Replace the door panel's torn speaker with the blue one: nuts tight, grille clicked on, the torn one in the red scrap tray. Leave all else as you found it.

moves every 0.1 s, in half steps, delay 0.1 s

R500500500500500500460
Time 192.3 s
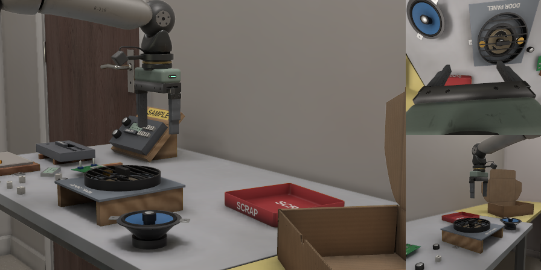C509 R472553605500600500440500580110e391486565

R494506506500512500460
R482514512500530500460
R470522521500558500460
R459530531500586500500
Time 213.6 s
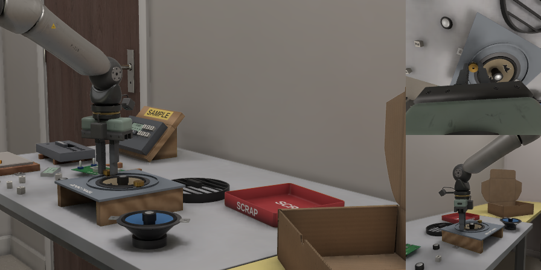C509 R440584635500600500594500465021e390487571

R500500500500400500500
R500500500500398500500
R500500500500398500500
R500500500500396500500
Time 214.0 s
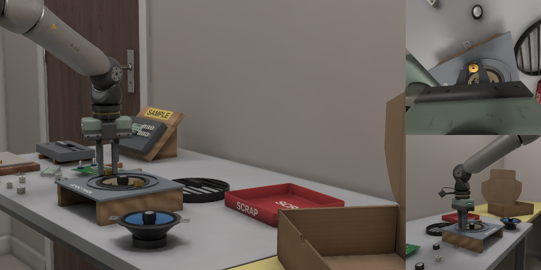C509 R440584635500600500593500538021e390487570

R500500500500396500500
R500500500500396500500
R500500500500396500500
R500500500500398500500
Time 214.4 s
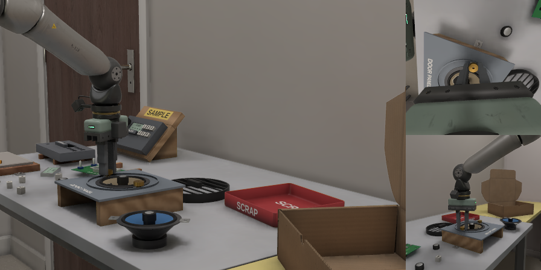C509 R440584635500600500539500592021e390487570

R500500500500398500500
R500500500500396500500
R500500500500396500500
R500500500500396500500
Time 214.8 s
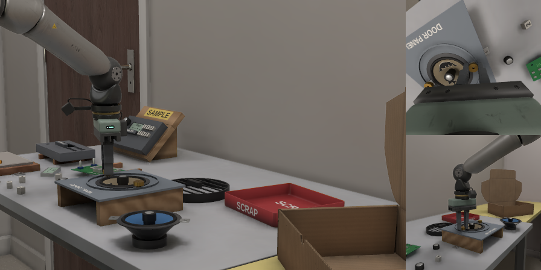C509 R440584635500600500462500593021e391487570

R500500500500396500500
R500500500500396500500
R500500500500396500500
R500500500500398500500
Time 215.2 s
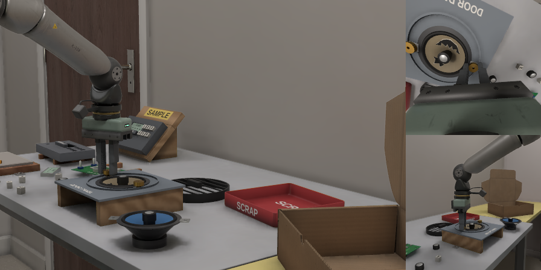C509 R440584635500600500408500539021e391487569

R500500500500398500500
R500500500500396500500
R500500500500396500500
R500500500500396500500
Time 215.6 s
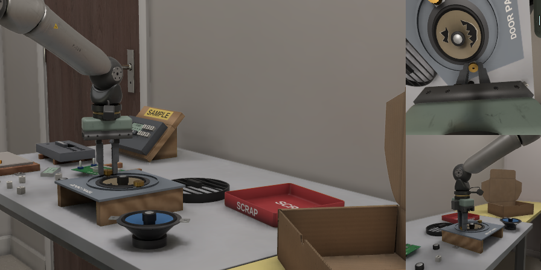C509 R440584635500600500407500462021e392487569

R500500500500396500500
R500500500500398500500
R500500500500398500500
R500500500500396500500
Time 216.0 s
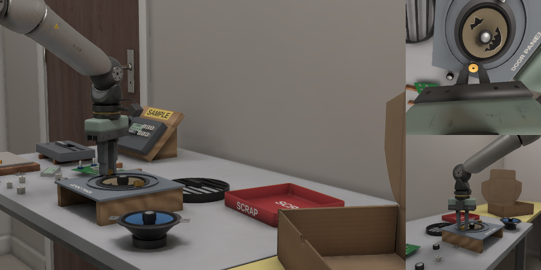C509 R440584635500600500461500408021e392487569

R500500500500396500500
R500502500500396500500
R500502500500398500500
R500502500500400500500
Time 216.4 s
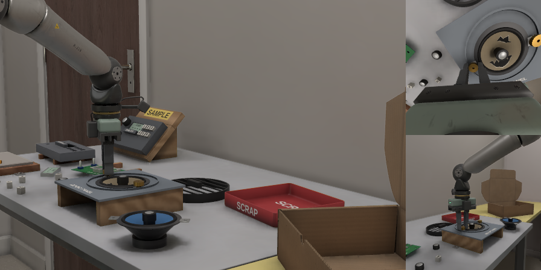C509 R440584635500600500538500407021e393487569

R500504500500420500500
R498504499499454502500e523502486
R500502500500478500500e536504473
R500502500500486500500e538506474
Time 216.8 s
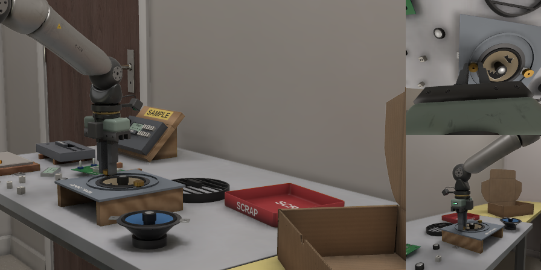C509 R440584635500600500577500436021e394487567

R500502500500486500500e533506478
R500502500500486500500e530506479
R500502500500488500500e532508480
R500502500500490500500e528506482
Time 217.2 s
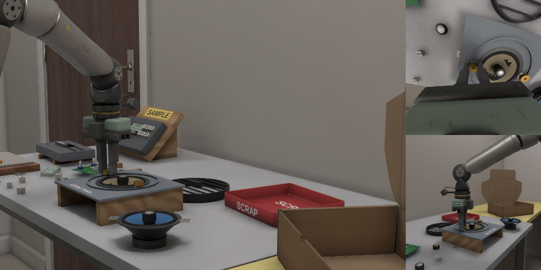C509 R440584635500600500583500445021e402488562

R500500500500494500500e514504490
Re505502496
hold
hold
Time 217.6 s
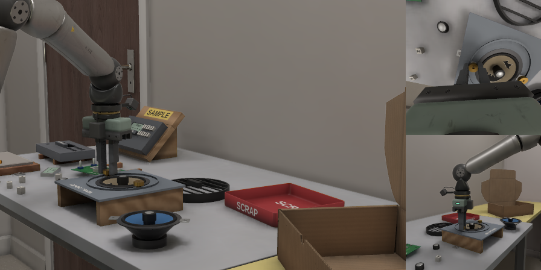C509 R440584635500600500586500448021e405489560

R500500500500500500510
hold
hold
hold
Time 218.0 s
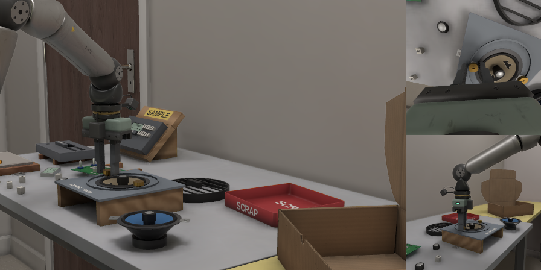C509 R440584635500600500586500448031e405489560

R500500500500506500500
R500500500500526500500e505500496
R500500500500550500500
R501502498500578500500
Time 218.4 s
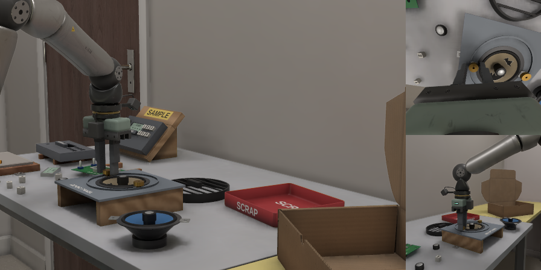C509 R440584635500600500578500437031e406489560

R497500501500596500500
R500500500500602500500
R502500501500602500500
R500500500500604500500
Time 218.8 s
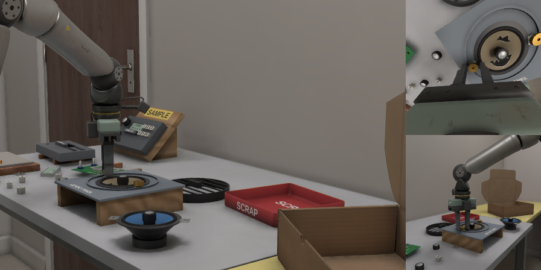C509 R440584635500600500517500401031e401488563

R500500500500604500500
R500500500500604500500
R500500500500602500500
R500500500500602500500
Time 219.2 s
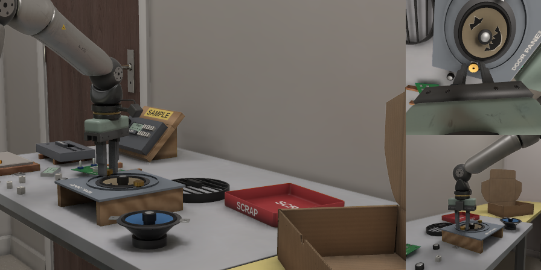C509 R440584635500600500442500418031e398487565

R500500500498604499500
R500500500498604499500
R500500500500604500500
R500500500502604501500
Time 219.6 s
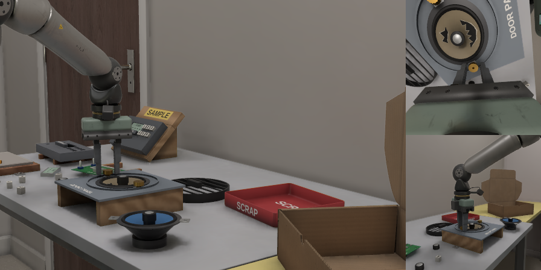C509 R440584635500600500402500483031e396487566

R500500500500602500500
R500500500500602500500
R500500500500604500500
R500500500500604500500
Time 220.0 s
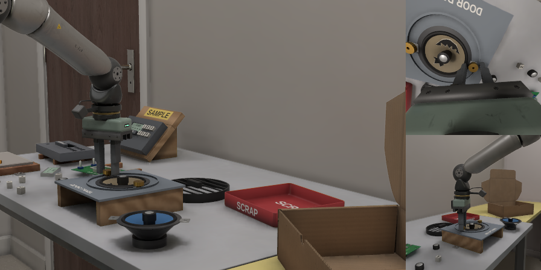C509 R440584635500600500418500557031e394487567

R500500500500604500500
R500500500500604500500
R500500500500604500500
R500500500500602500500
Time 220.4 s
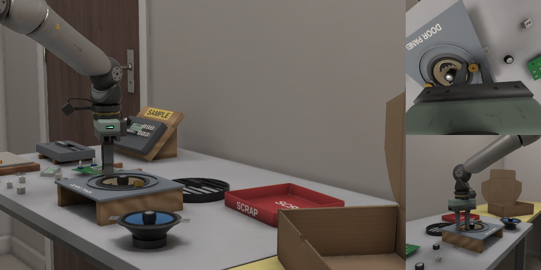C509 R440584635500600500483500598031e393487568

R500500500500602500500
R500500500500604500500
R500500500500604500500
R500500500500604500500
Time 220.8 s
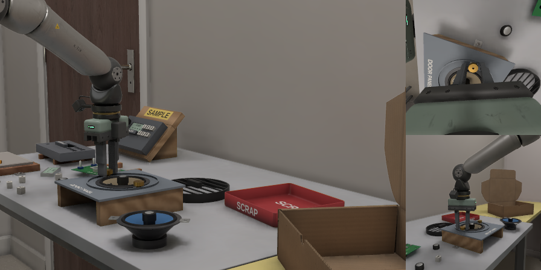C509 R440584635500600500557500582031e393487569

R500500500500604500500
R500500500501604498500
R500500500501602498500
R500500500500602500500e502500497
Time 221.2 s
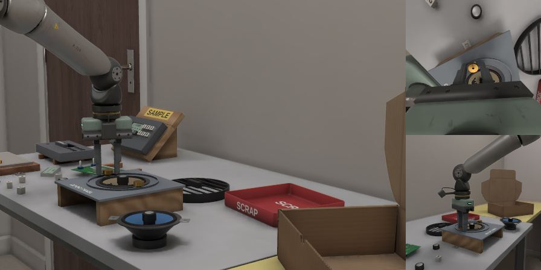C509 R440584635500600500598500517031e392487569

R500500500500592500500
R500500500500558500500
R499500502500526500500
R500500500500516500500
